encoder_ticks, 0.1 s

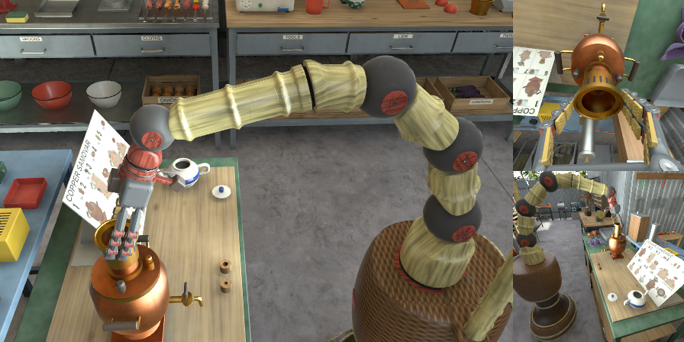R joints -12 18 23 63 3 53 -8, 779 176 359, 36 12 -92, -32 95 0, 88. Torso joints 151. Camera 458 771 1072, 4 -76 -65, -100 -8 3
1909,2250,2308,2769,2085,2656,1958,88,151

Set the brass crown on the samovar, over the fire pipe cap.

1909,2250,2311,2772,2086,2649,1957,79,151
